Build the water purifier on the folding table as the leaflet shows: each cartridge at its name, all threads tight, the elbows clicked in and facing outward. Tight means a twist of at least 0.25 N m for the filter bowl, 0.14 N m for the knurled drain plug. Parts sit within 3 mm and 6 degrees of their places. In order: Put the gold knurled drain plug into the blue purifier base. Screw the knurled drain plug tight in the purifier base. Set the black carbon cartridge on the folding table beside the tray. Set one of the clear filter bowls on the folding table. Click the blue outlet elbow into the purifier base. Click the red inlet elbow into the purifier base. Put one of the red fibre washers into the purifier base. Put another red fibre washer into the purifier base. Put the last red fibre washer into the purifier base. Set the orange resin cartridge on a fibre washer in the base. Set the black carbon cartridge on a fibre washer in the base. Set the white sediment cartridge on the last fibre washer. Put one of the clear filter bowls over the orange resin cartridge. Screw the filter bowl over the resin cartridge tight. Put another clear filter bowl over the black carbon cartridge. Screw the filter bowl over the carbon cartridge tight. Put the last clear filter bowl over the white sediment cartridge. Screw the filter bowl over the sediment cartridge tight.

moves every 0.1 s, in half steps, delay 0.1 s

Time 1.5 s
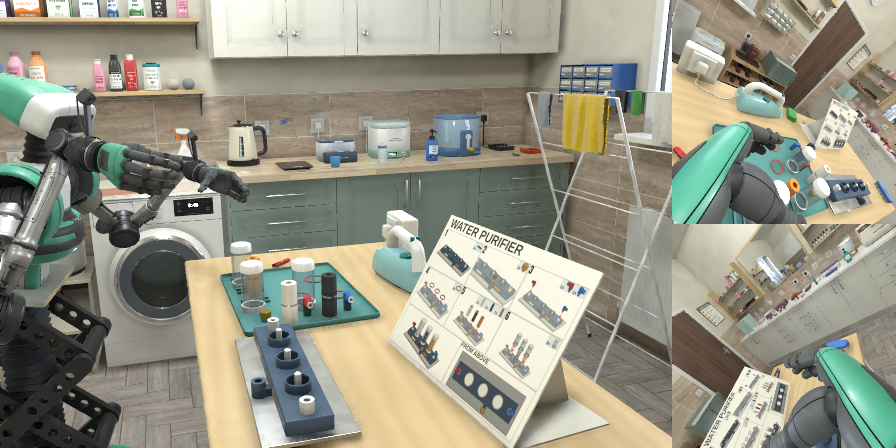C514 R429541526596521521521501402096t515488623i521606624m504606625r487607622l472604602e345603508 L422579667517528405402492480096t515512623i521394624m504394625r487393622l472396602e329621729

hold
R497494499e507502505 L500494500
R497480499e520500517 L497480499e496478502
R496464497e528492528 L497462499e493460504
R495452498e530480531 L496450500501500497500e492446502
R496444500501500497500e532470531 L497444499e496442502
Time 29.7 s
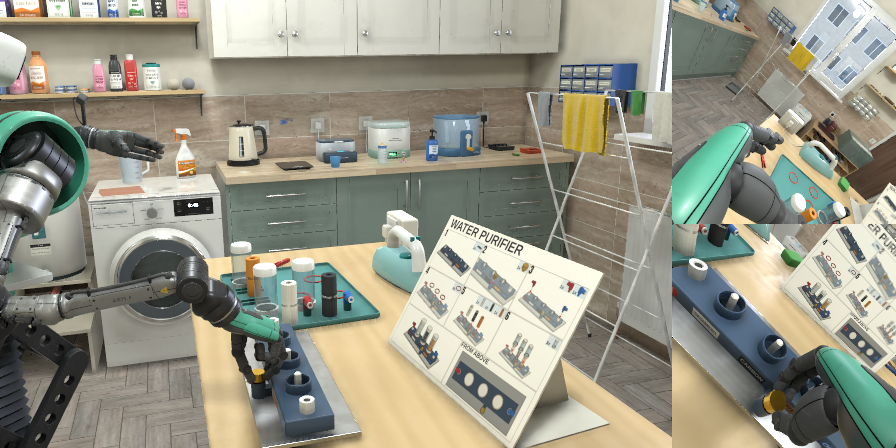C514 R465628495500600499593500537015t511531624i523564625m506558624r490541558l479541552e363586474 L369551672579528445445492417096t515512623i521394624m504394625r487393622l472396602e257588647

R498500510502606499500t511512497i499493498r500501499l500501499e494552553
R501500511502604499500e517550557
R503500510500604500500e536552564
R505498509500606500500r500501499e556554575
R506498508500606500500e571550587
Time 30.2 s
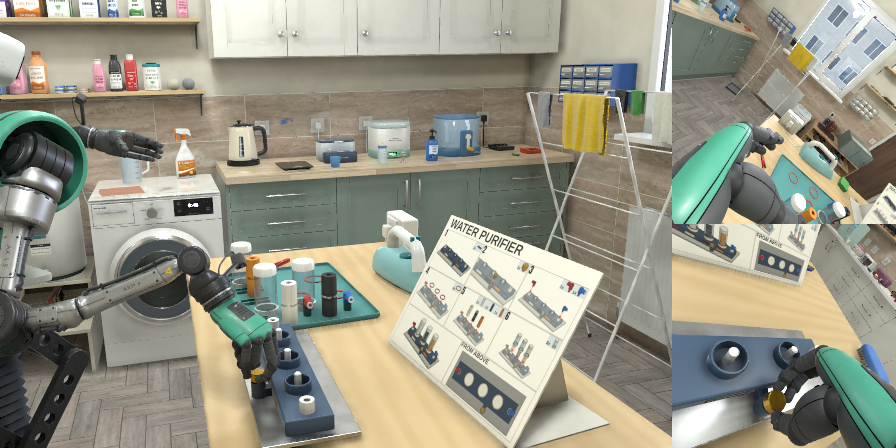C514 R464628495500600500584500446015t512530624i523563625m506558624r490542557l478542551e362599488 L369551672579528445445492417096t515512623i521394624m504394625r487393622l472396602e257588647

R506498508500606500500e582540586
R508498507500606500500e590524579
R509498504500596500500t507509498i500496499e585512566
R511496503500562500500t502502500i500499500m500499500
R511496503498530501500t500499500i500501500m500501500
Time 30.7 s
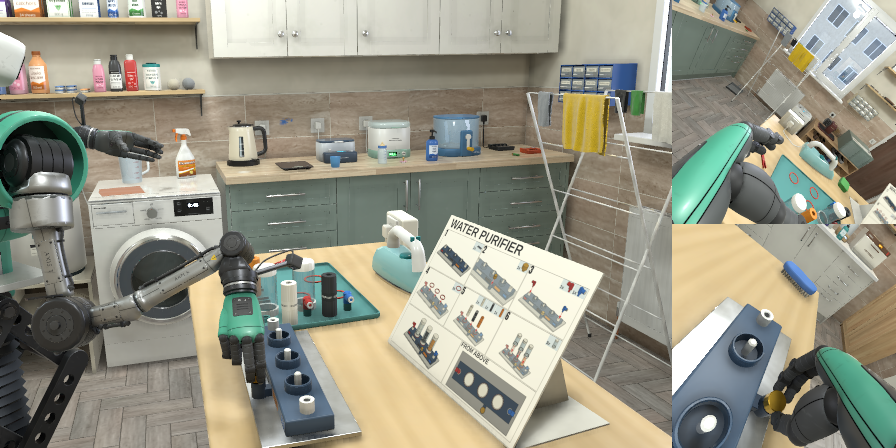C514 R463628496500600501511501401016t511529624i523563625m506558624r490542556l478542551e380608508 L368551672579528445445492417096t515512623i521394624m504394625r487393622l472396602e257588647

R510498502t501499500i500502500m500501500
Rt502499500i500502500m500501499
Rt502499500i500503500m500501499
Rt502496500i500506500m500508500r500499502l500499501
Rt503496500i500504500m500509501r500497503l501498505
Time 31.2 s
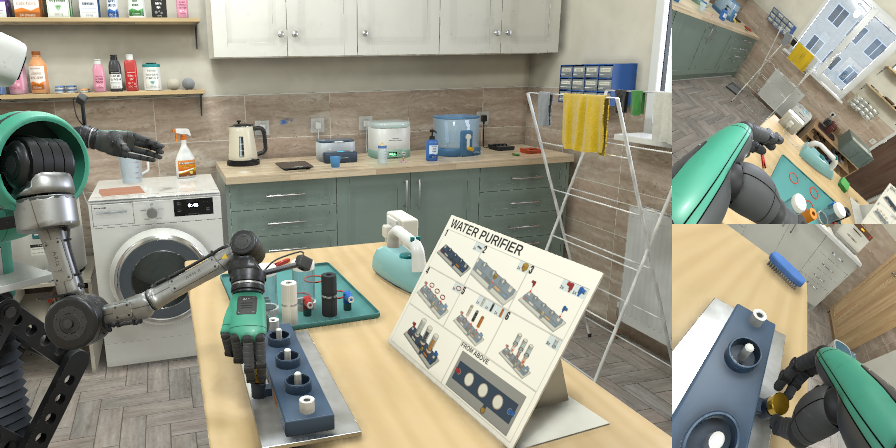C514 R465628496500600500504500400024t511525624i523567625m506563624r490542556l478542551e384608510 L369551672579528445445492417096t515512623i521394624m504394625r487393622l472396602e257588647

Rt503497500m500508501r500499506l500499503
R500498500500488500500t502500500m500503501r500499504l501498503
R500500500500448500500r500500503l501498503
R500500500500410500500m500499500r500500502
R498500501500392500500r500500502l500500502e413482426
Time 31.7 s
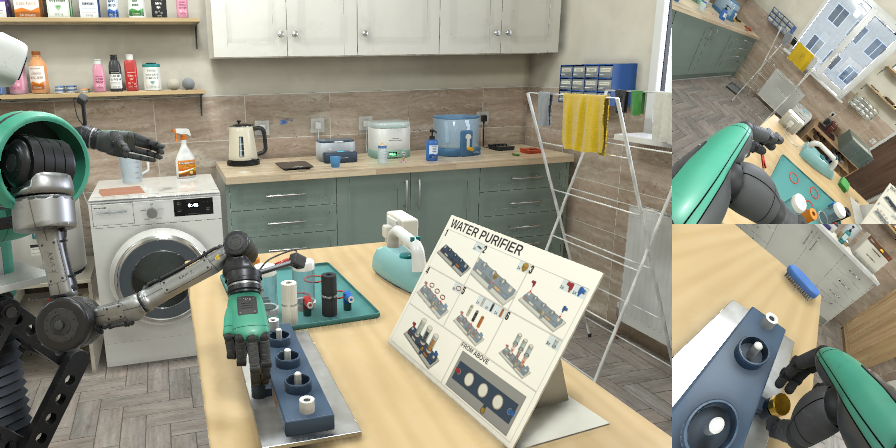C514 R465628496499600500527500404033t514523624i523570626m506571626r490540562l479539557e381608508 L369551672579528445445492417096t515512623i521394624m504394625r487393622l472396602e257588647

R498500501499390498500r500500502
R498500501499390498500r500500502l500500501
R499500503499388498500r500500502l500500501e438450422
R499500503501388497500l500500501
R500498500502390499500
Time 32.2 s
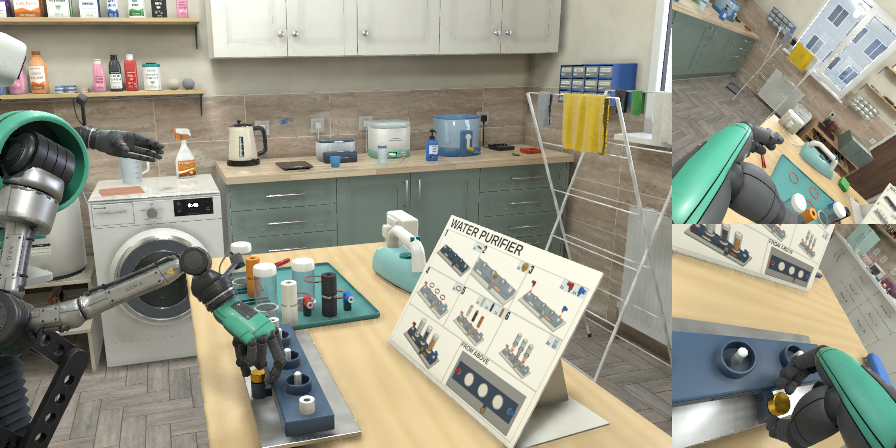C514 R465628497499600499595501470032t514523624i523570626m506570625r490540566l479539559e362600489 L369551672579528445445492417096t515512623i521394624m504394625r487393622l472396602e257588647

R500498500502390499500
R500498500501390497500
R500498500501390497500e541452458
R503498501502390499500
R503498501502390499500
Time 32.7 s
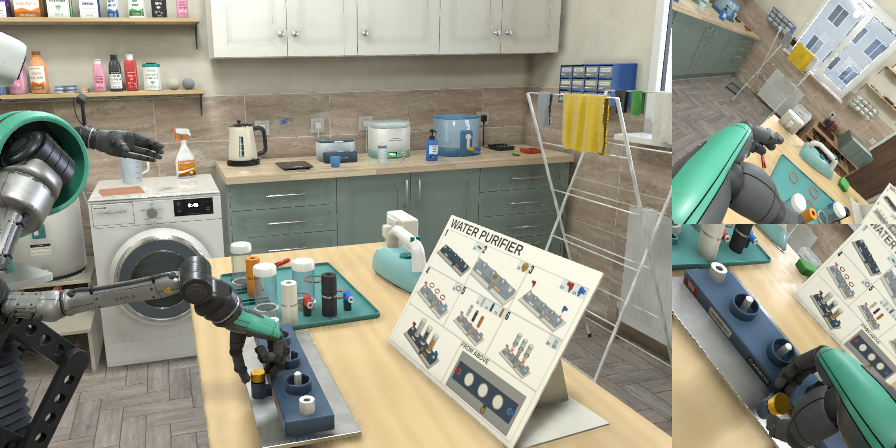C514 R465628497500600499578501563032t514523624i523570626m506570625r490540566l478539559e364583472 L369551672579528445445492417096t515512623i521394624m504394625r487393622l472396602e257588647

R502498499502390499500
R500498500502390499500
R501498502500390500500
R501498502500390500500
R500498500498388501500
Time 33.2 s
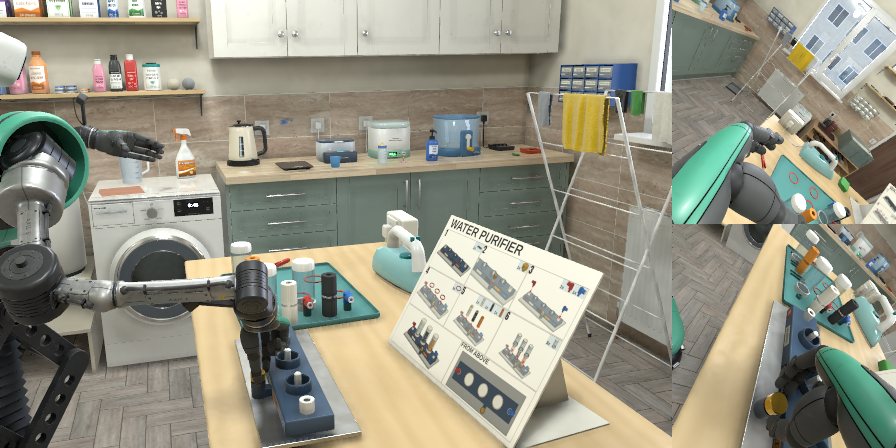C514 R465628497501600500491500600032t514523624i523570626m506570625r490540566l478539559e386576470 L369551672579528445445492417096t515512623i521394624m504394625r487393622l472396602e257588647

R500496500498388501500
R500496500498390501500t501504500i500496500m500496500e582450527
R500498500498390501500t501505500i500495500m500495500
R499498498498404501500t500505500i500494500m500495500
R499496498498444501500t500505500i500494500m500495500
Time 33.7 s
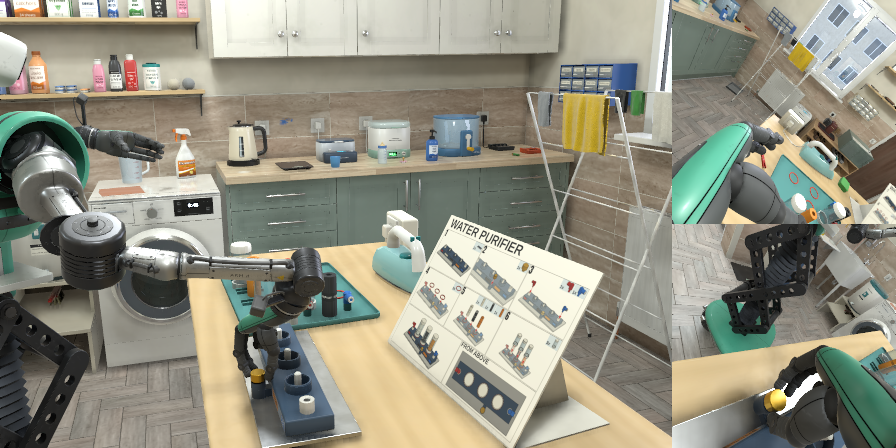C514 R465628497501600500412500547024t515527624i523566626m506566625r490540566l478539559e408565476 L369551672579528445445492417096t515512623i521394624m504394625r487393622l472396602e257588647

R499498498498486501500t500504500i500499500m500495500
R500500500500514500500t500499500m500495500
R500500500501534502500t500499500i500500499m500495500
R500500500501566502500t500505499i500494499m500499499e467520486
R502500499500592500500t501511497i500493498m500499498r500501498l501501499
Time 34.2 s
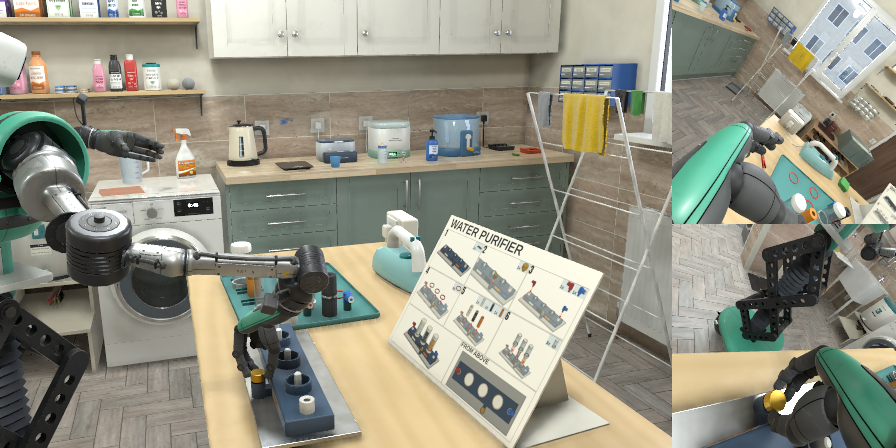C514 R465628497500600500413500549020t515528625i524566626m506560626r490540566l478539559e410564478 L369551672579528445445492417096t515512623i521394624m504394625r487393622l472396602e257588647

R499502498500604500500t502513497i499492498m500497498r500500497l501501497
R497502499502606499500i499492498m500496498r500500497e421542472
R497500499502606499500t505514497i498492498m500496499r500500497l500500497
R497500499503606501500t505514496r500500497
R496502502503606501500t506515496r500500497l500500498
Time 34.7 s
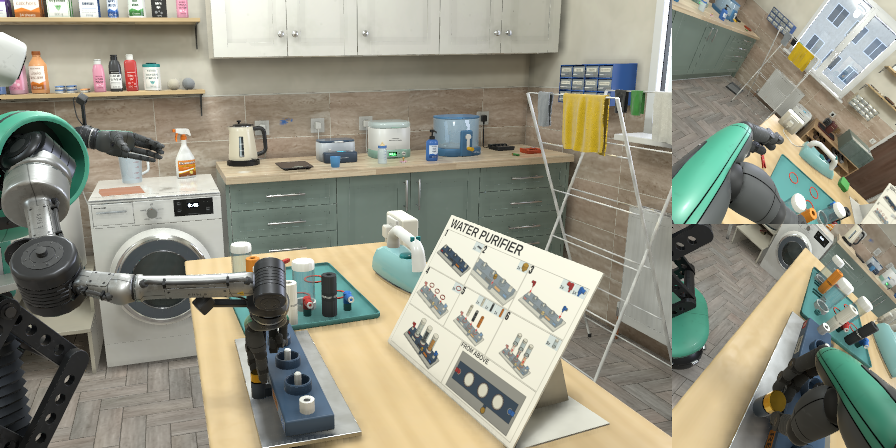C514 R465628496500600499487501599017t512529624i524563625m506558624r490540562l479540556e393573471 L369551672579528445445492417096t515512623i521394624m504394625r487393622l472396602e257588646

R496502502503606501500m500498499r500500497l501501498
R495502503500606500500t507515496l501501498e403524497
R496502505500606500500r500501497l500501498
R496502505502604499500
R497502506502604499500
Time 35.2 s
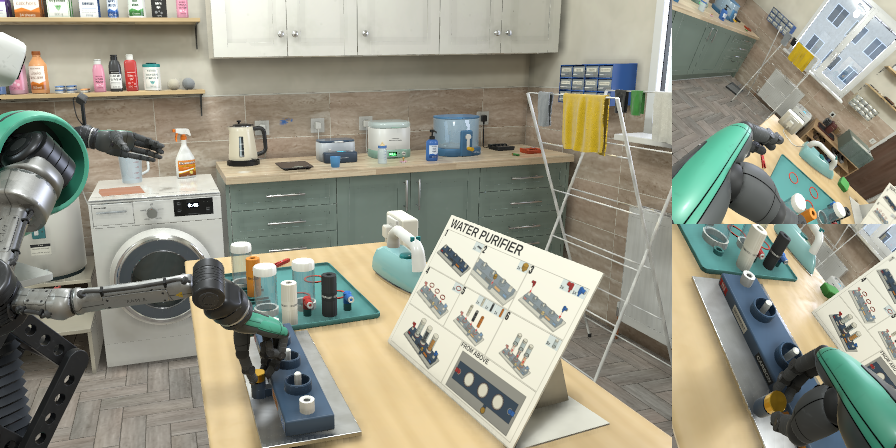C514 R465628496500600499573501568017t511529624i523563625m506559624r491541558l479541552e370581470 L369551672579528445445492417096t515512623i521394624m504394625r487393622l472396602e257588646

R497502506502606499500t509515496r499501499l500501499e453542534
R498502508502606499500
R499502507502606499500
R500500509502606499500r500502499
R502500508500606500500
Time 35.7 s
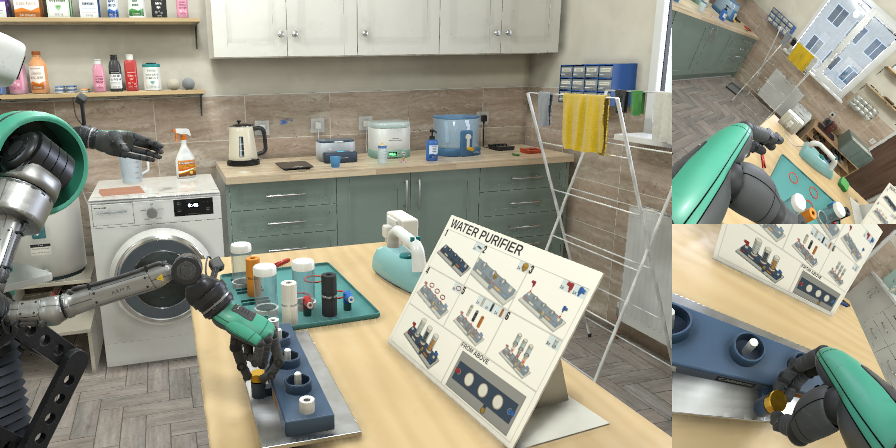C514 R464628495500600500598500481017t512529624i524563626m506559624r490542556l478542551e359592479 L369551672579528445445492417096t515512623i521394624m504394625r487393622l472396602e257588647

R504500507500606500500
R506500506500606500500
R507500505500606500500
R506498503501606502500t510515496e589522570
R508498502501594502500t507510498i499495499m500499500
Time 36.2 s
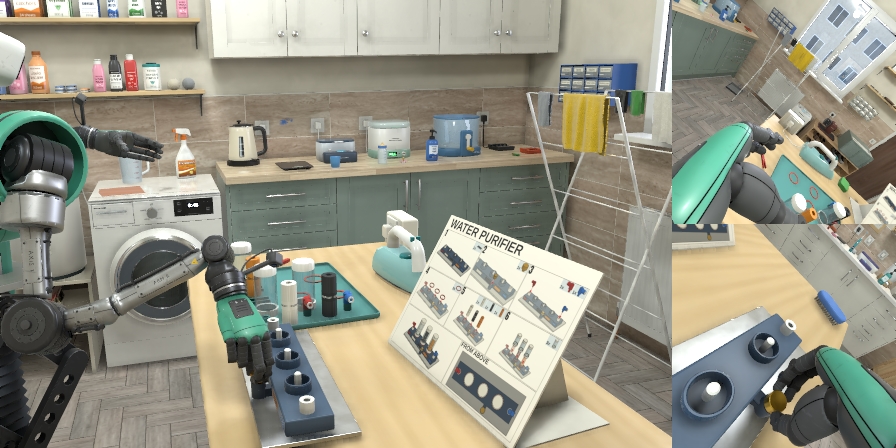C514 R464628496500600501542500409017t512529624i523563626m506559624r490543556l478542551e372605498 L368551672579528445445492417096t515512623i521394624m504394625r487393622l472396602e257588647

R508498502498562501500t501502500i500499500
R508498502498530501500t499500500i500501500m500501500e531504533
Rt500499500i500502500
R504500500t501499500i500503500m500501499
Rt501498500i500503500m500501499
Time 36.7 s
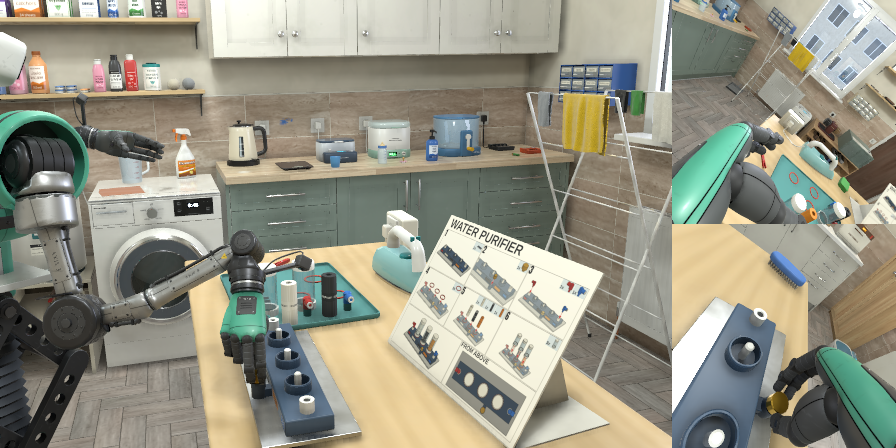C514 R465628496500600500504500400022t511527625i523565626m506562625r490543556l478542551e384607509 L369551672579528445445492417096t515512623i521394624m504394625r487393622l472396602e257588647

R503498501500500500500t502495500i500506500m500507500r500499502l500499501
Rt503495499m500509500r500496504l500500503
R500500500t503498500i500502500r500499505l500499503
R499500498500488500500t502501500m500502501r500499503l501498506
R499500498500448500500r500501504
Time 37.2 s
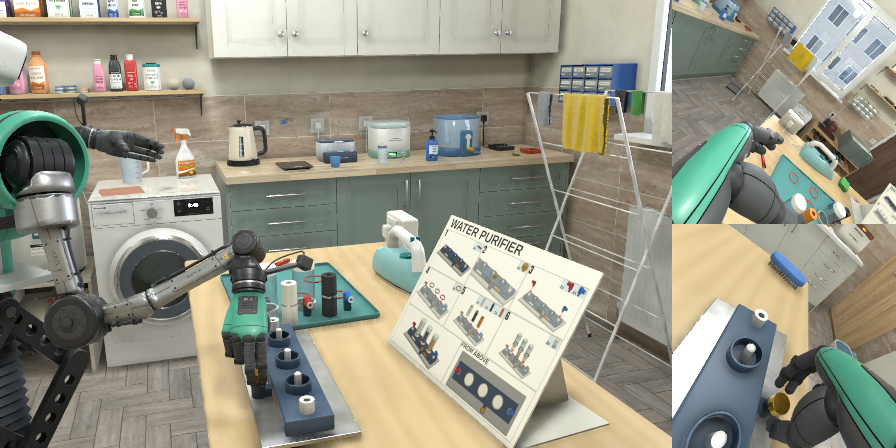C514 R465628496500600500505500400034t514522624i523571626m506571625r490541560l478541554e385607509 L369551672579528445445492417096t515512623i521394624m504394625r487393622l472396602e257588646

R500500500499410498500
R498500501499392498500r500500503l500500502e414480423
R497500504499390498500
R499500503499390498500r500500502
R501498502499390498500r500499501e439448424
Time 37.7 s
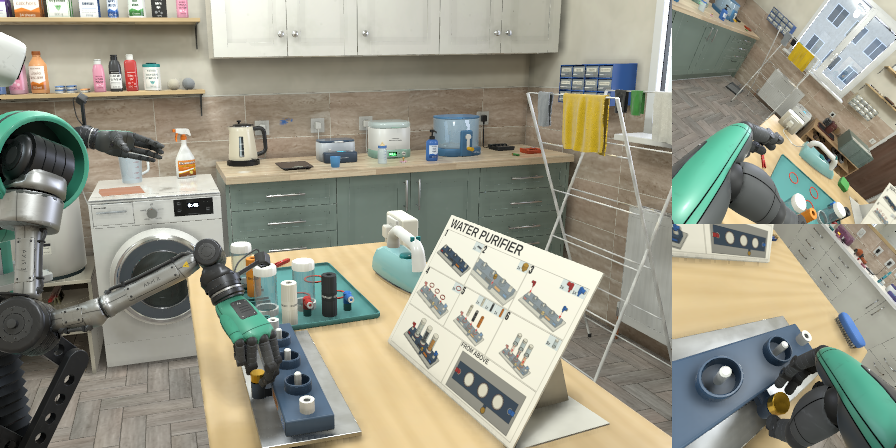C514 R465629496499600500576501435032t515523624i523570626m506570626r490541565l479539559e368604495 L369551672579528445445492417096t515512623i521394624m504394625r487393622l472396602e257588647

R501498502501390497500r500499501
R498500501502390499500
R500500500502390499500
R500498500501390497500
R503498501501390497500e542452460
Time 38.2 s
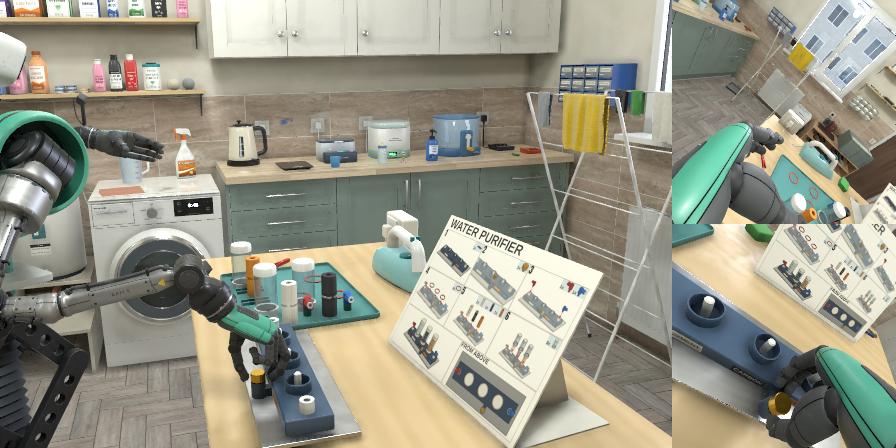C514 R465629497499600499598502519032t515523624i523570626m506570626r490540566l479539559e360588476 L369551672579528445445492417096t515512623i521394624m504394625r487393622l472396602e257588647

R503498501502390499500
R503498501502390499500
R500496500502390499500
R501496502502388499500
R501496502500388500500
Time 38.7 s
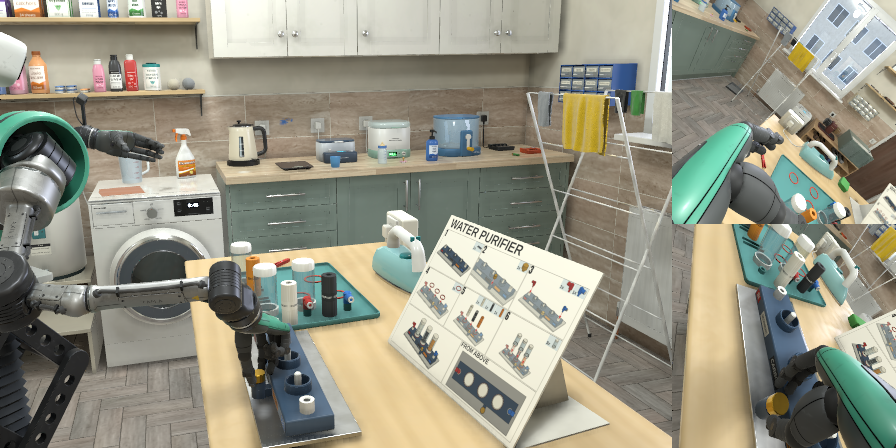C514 R465629497500600499530501595032t515523624i523570626m506570626r490540566l479539559e376578469 L369551672579528445445492417096t515512623i521394624m504394625r487393622l472396602e257588647

R501498502500390500500
R501498502500390500500
R500498500498390501500
R500496500498390501500t500504500i500495500m501495500e586450529
R500496500498390501500t500505500i500494500m501494500
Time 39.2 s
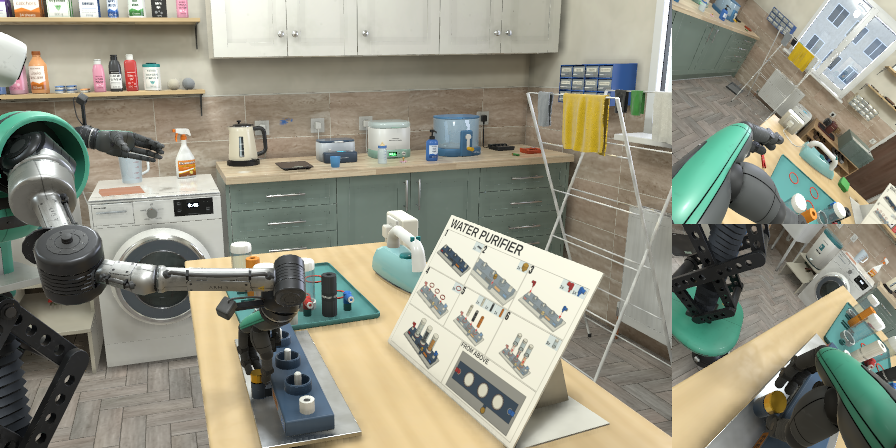C514 R465629497501600500437500577032t515523624i523570626m506570626r490540566l479539559e401569473 L369551672579528445445492417096t515512623i521394624m504394625r487393622l472396602e257588647

R499496498498402501500t500505500i500493500m500494500
R499498498498444501500t500505500i500493500m500494500
R502498499498486501500t500499500i500498499m500494499
R502500499500514500500t500499500m500494500
R502500499500534500500t500503499i500494498m500499499
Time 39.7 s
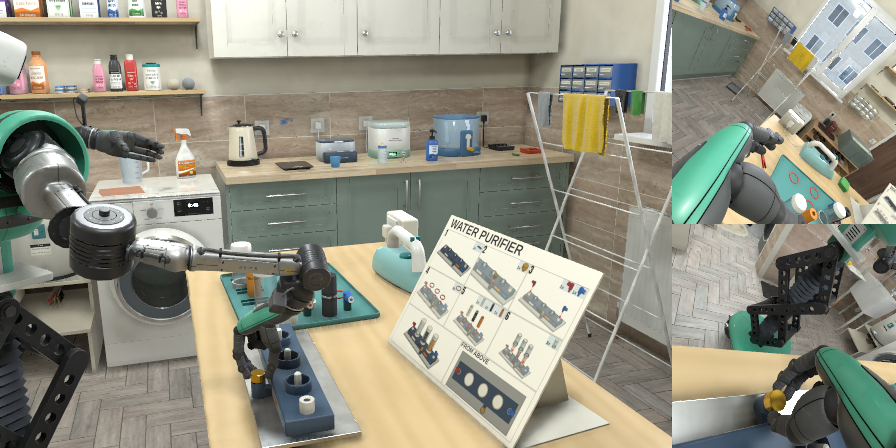C514 R465628497500600500406500535021t515527625i524565626m507561626r490540566l479539559e412562478 L369551672579528445445492417096t515512623i521394624m504394625r487393622l472396602e257588646

R502500499500566500500t501508498i499491498m500497498r500500499l500500499e468520483
R502500499501592502500t501513497i499489498m499495497r500500497l500500497
R500500500503604501500i498490498l501500497
R500500500502606499500t503514497m500495498r500500497e420542472
R500502500500606500500i498491497r500500497l501501498
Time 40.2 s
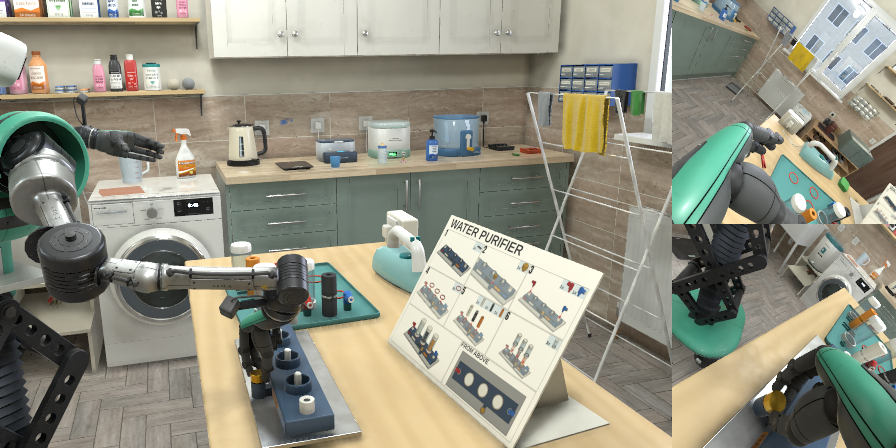C514 R465628497500600500451500587017t513528624i525562626m506559624r490540563l479539557e402569474 L369551672579528445445492417096t515512623i521394624m504394625r487393622l472396602e257588647

R498502501501604502500t504515496i498491497m500497499l501501498
R498502501503604501500r500500497l500500498e401534485
R496502502502604499500l500500498
R496502502500604500500r500501497l500500498e403536504
R497502504500604500500e412548522
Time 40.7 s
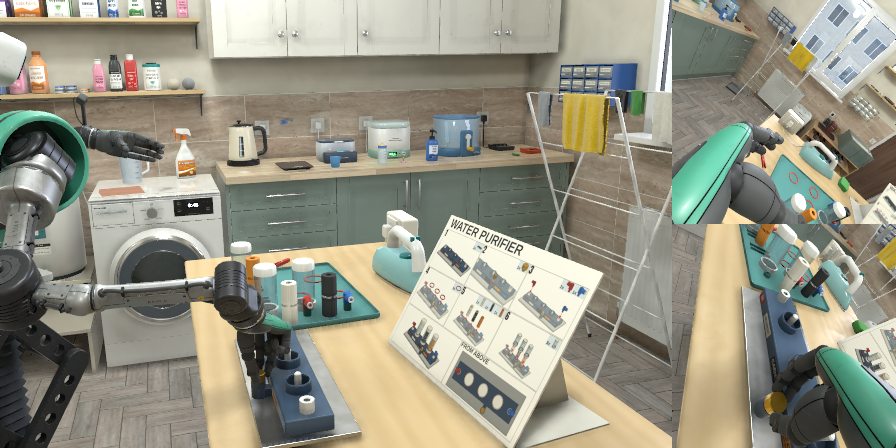C514 R465628496500600499542501591017t512528624i525562626m506559625r490540559l479540553e378577469 L369551672579528445445492417096t515512623i521394624m504394625r487393622l472396602e257588646

R497502504502606499500t507515496l500501498
R497502504502606499500r499501499e435540530
R498502505500604500500
R498502505500604500500e474556553
R499502507500604500500t507515496i498491497r500501499l500501500e493554556
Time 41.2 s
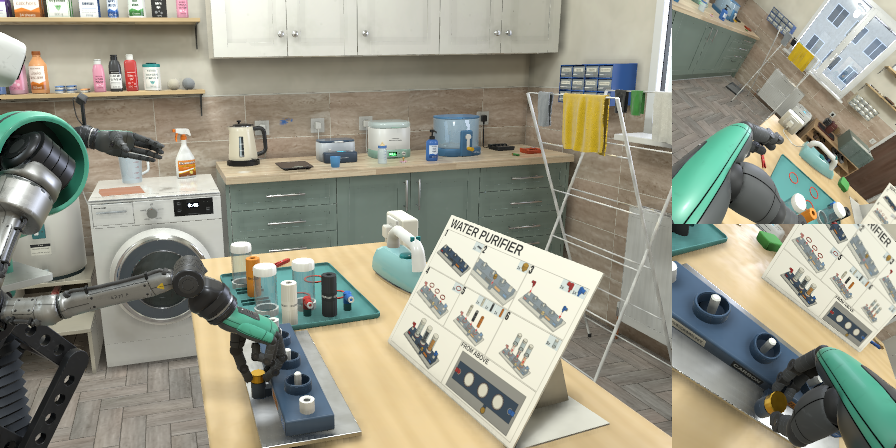C514 R465628495500600500598500518017t512528624i525562626m506559625r490541557l478541551e360588476 L369551672579528445445492417096t515512623i521394624m504394625r487393622l472396602e257588647

R499502507500604500500
R501502506501606502500
R503502505501606502500e555550570
R505500504498606501500t508515496i498490497m500497499r500501499e569546579
R505500504498604501500
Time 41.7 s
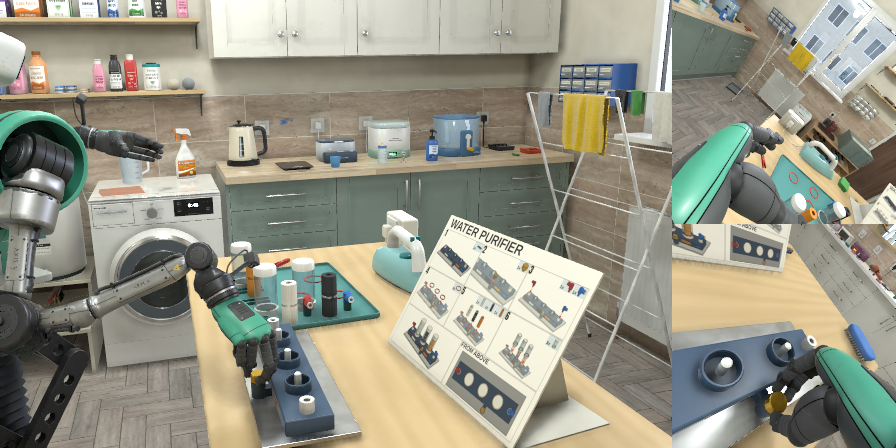C514 R464628496500600501572500431017t512528624i524562626m506559625r490542556l478542551e365602492 L369551672579528445445492417096t515512623i521394624m504394625r487393622l472396602e257588646

R505500504501606502500
R506498503499594503500t506510498i498494499m500498500
R506498503499562503500t501502500i500499500m500499500
R507498501498530501500t500499500i500501500m500501500
Ri500501499m500501499
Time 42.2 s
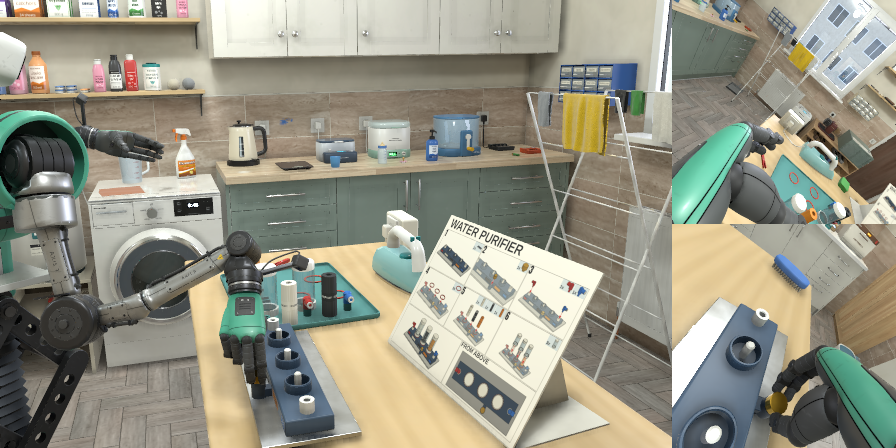C514 R464628496500600500506500400019t512527625i524562626m506560626r490543556l478542551e382608510 L369551672579528445445492417096t515512623i521394624m504394625r487393622l472396602e257588647

Rt501499499i500503499m500501499
R501500502t501499500i500503500m500502500
Rt502495500i500508500m500508500r500498502l500499501
Rt503495500m500510500r500497504l501498505
Rt502498500i500504500m500507500r500500505l500499503
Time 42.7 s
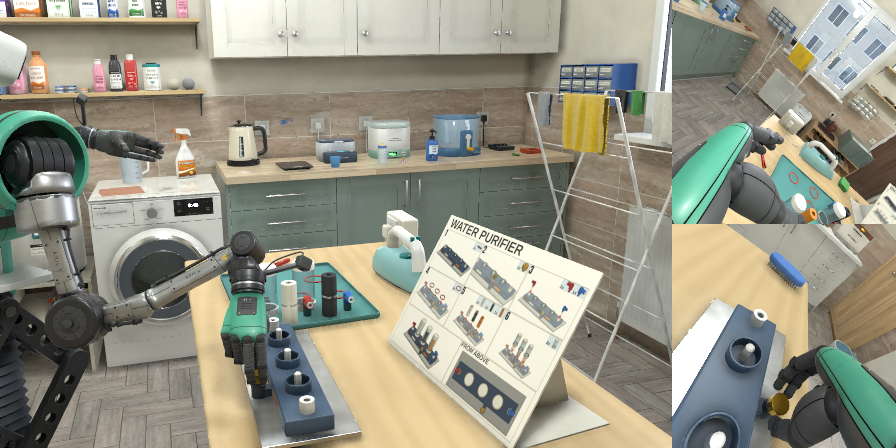C514 R465628496500600500504500400030t513522624i524568625m506567625r490542557l478541552e384608511 L369551672579528445445492417096t515512623i521394624m504394625r487393622l472396602e257588646

R500500500501488502500t501502500m500502500r500499504l501498503
R500500500500448500500r500500502l501498503e461498460
R500500500500410500500r500500502
R498500501500392500500r500500502
R499498503499390498500r500500502l500500502e418470423
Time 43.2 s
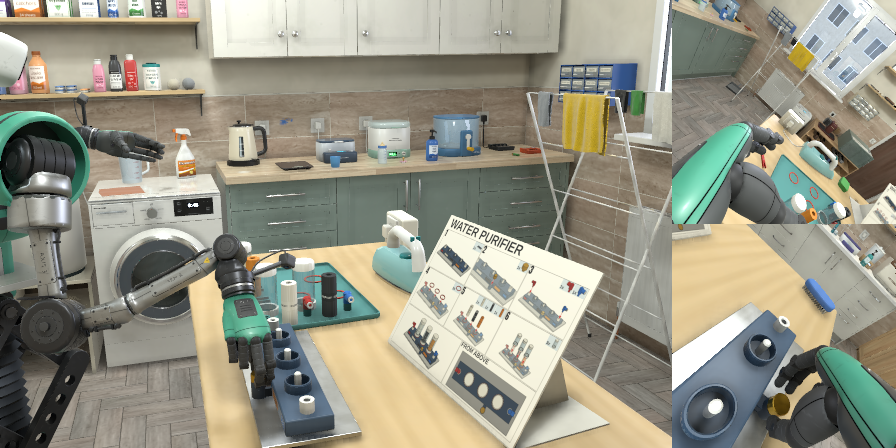C514 R465629496499600500545500411033t515523624i524571626m506571625r490541562l479538557e377607504 L369551672579528445445492417096t515512623i521394624m504394625r487393622l472396602e257588647

R499500503499390498500r500500502
R499500503499388498500r500500502
R499500503501388497500r500500502l500501501
R500498500502390499500
R500498500502390499500
